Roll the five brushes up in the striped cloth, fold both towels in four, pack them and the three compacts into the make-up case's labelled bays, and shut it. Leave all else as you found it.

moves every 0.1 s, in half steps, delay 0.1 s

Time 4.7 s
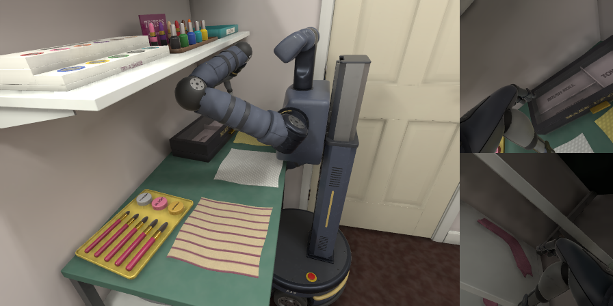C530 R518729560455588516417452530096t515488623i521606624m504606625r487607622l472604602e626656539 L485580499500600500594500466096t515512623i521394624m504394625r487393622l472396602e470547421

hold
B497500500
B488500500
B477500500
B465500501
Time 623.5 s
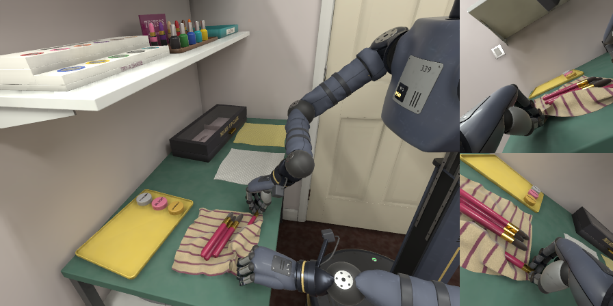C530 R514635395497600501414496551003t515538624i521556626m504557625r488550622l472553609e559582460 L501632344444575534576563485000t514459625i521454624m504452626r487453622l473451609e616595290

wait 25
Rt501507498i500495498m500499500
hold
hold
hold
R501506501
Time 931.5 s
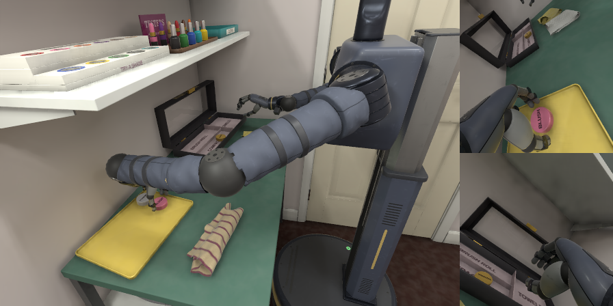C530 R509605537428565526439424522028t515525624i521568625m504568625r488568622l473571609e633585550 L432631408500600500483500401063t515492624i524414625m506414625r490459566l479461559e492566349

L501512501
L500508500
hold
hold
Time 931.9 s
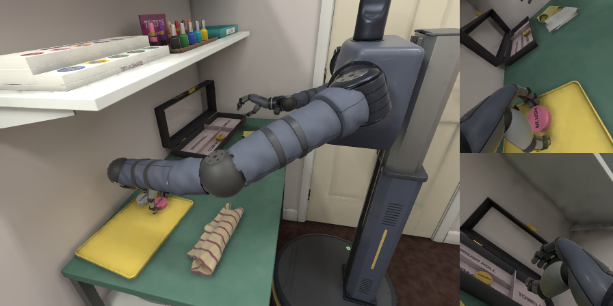C530 R509605537428565526439424522028t515525624i521568625m504568625r488568622l473571609e633585550 L432634408500600500483500401063t515492624i524414625m506414625r490459566l479461559e492568350

hold
Lt500495500i500505500m500505500
hold
Li500505500m500505500
Lt500496500i500505500m500505500
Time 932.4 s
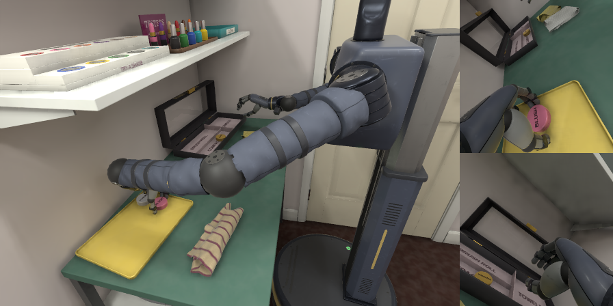C530 R509605537428565526439424522028t515525624i521568625m504568625r488568622l473571609e633585550 L432634408500600500483500401055t515488624i524418625m506418625r490459566l479461559e492568350

Lt500496500i500505500m500505500
Lt500496500i500505500m500505500
Lt500501500i500505500m500502500
Lt501500500i500501500
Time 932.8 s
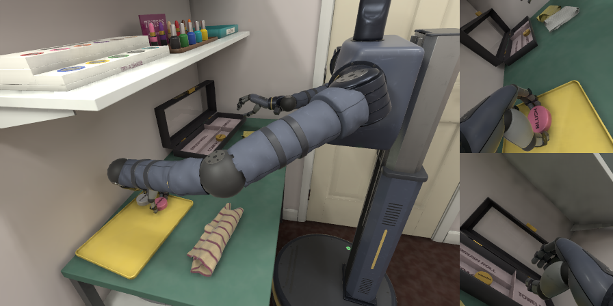C530 R509605537428565526439424522028t515525624i521568625m504568625r488568622l473571609e633585550 L432634408500600500483500401048t515486625i524424626m506423626r490459566l479461559e492568350

Lt501494499i499502499m500503499
Lt501488498i499503499m500505498r500500497l500500497
Lt500485498i499505499m500506498l501500497
Li500506500
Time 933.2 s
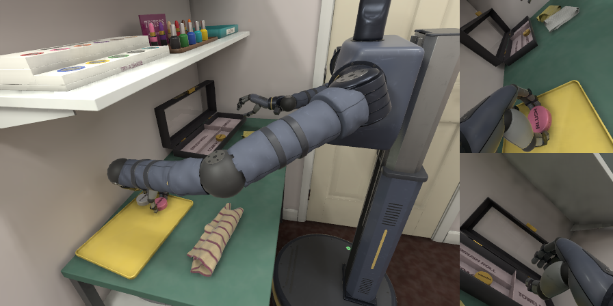C530 R509605537428565526439424522028t515525624i521568625m504568625r488568622l473571609e633585550 L432634408500600500483500401046t515485624i524424625m506423625r490459564l479461558e492568350

Li500507500m500507499r500500497l501499498
Li499507499l500500498
Li499507499r499500497l500500498
Lr499500497l500500498
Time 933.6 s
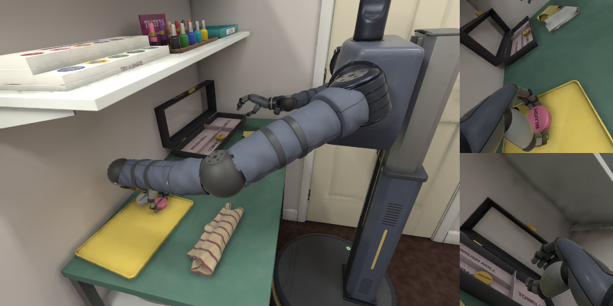C530 R509605537428565526439424522028t515525624i521568625m504568625r488568622l473571609e633585550 L432634408500600500483500401046t515485624i524425625m506424625r490460561l479460555e492568350

hold
Lr500499497l500499498
hold
L501488501
L501466501r500499498l500499498
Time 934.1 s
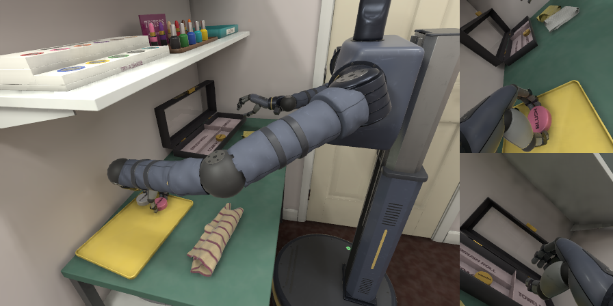C530 R509605537428565526439424522028t515525624i521568625m504568625r488568622l473571609e633585550 L432634408500600500483500401046t515485624i524425625m506424625r490459557l478459552e492568350

L503452508e499474487
L507454518e497474492
L514462537500498500500r500498499
L524474558500496500500
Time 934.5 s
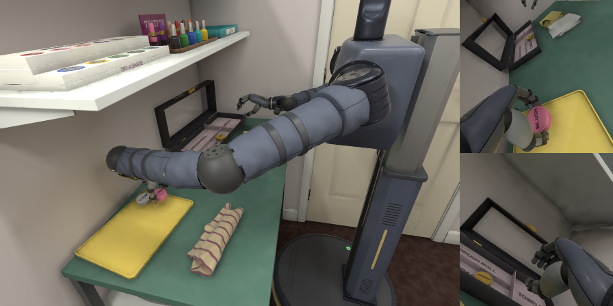C530 R509605537428565526439424522028t515525624i521568625m504568625r488568622l473571609e633585550 L433625411500600500483500401046t515485624i524425626m506424625r490458556l478458551e492564348

L532480579500494500500
L536486592500494500500
L539490595500494500500e487494527
L539494595500494500500e487494533
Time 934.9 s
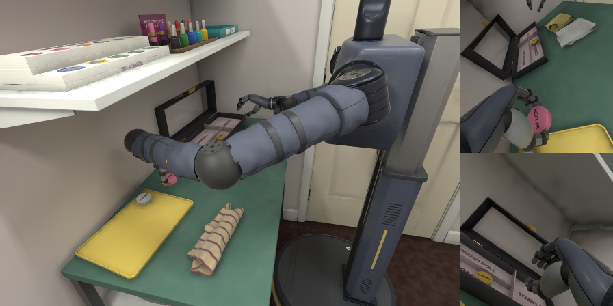C530 R509605537428565526439424522028t515525624i521568625m504568625r488568622l473571609e633585550 L441621431500600500488500401046t515485624i524425625m506424625r490457555l478458551e490562352

L536494589500494500500e489494534
L536498583501496499500
L532498579501496499500
L532500579500496500500
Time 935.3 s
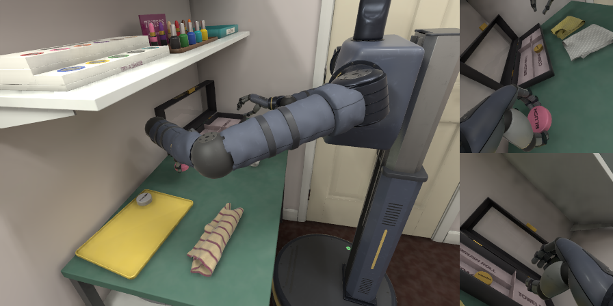C530 R509605537428565526439424522028t515525624i521568625m504568625r488568622l473571609e633585550 L448621447501600500491500400046t515485624i524425626m506424625r490457555l478458551e488562359

L533500580501496501500
L533500580e490496552
L533498580500498500500
L532498579500496500500
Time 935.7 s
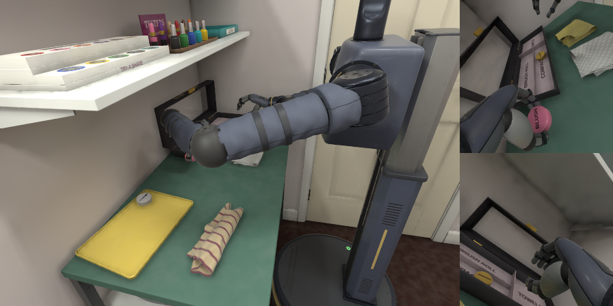C530 R509605537428565526439424522028t515525624i521568625m504568625r488568622l473571609e633585550 L456621466501600500494500400046t515485624i524425625m506424625r490457555l478458551e486562372

L532500579501496501500
L532500579501496501500
L532500582500496500500
L533500583500496500500e505492572
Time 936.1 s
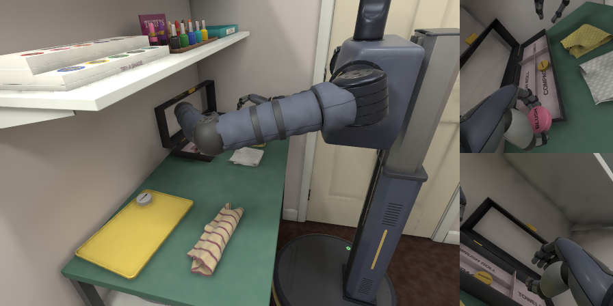C530 R509605537428565526439424522028t515525624i521568625m504568625r488568622l473571609e633585550 L463621484501600500497500400046t515485624i524425626m506424625r490457555l478458551e486562386

L534502585500496500500
L533504586501494501500
L530508580501494501500
L529512573501494501500
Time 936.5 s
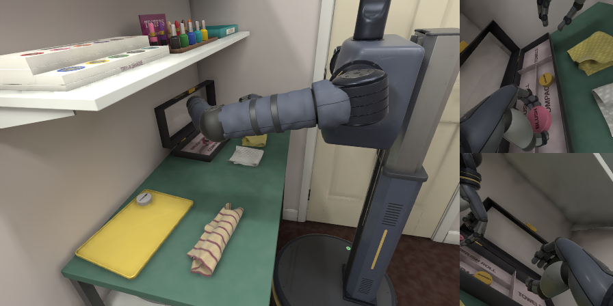C530 R509605537428565526439424522028t515525624i521568625m504568625r488568622l473571609e633585550 L470622502501600500500500400046t515485624i524425626m506424625r490457555l478458551e489562402

L524526558
L517544540500496500500
L510550521500496500500
L503540508e510514518
